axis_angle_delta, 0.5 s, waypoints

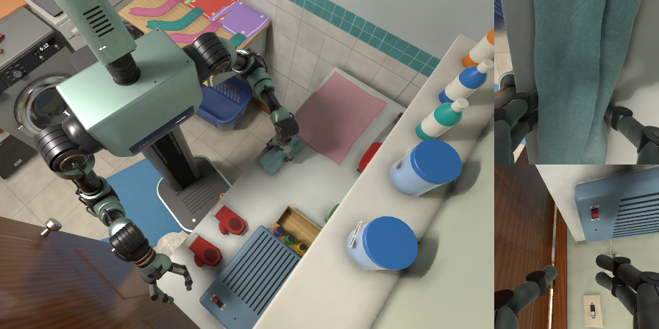R 510 -260 1093, 77 0 -64, 0 100 0, 45, tips 0 -32 145, 12 31 146, -12 30 146. L 317 364 877, -1 0 -100, 99 13 -1, 64, tips 0 38 146, 12 -43 148, -12 -43 148. Base. Camera 611 -73 2033, -28 24 -93, 64 77 0

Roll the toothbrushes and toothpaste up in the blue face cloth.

right position: 0.1 0.1 0.0; gripper: 4.6; thumb: 0.0 0.0 0.0; index: 0.0 0.0 0.0; middle: 0.0 0.1 0.0
left position: 0.0 0.0 -0.2; rotation: 0.36 -0.76 0.54 0.2; gripper: 5.2; thumb: 0.0 0.1 -0.1; index: 0.0 0.4 -0.1; middle: 0.0 0.4 -0.1
base: -0.1 0.0 0.0
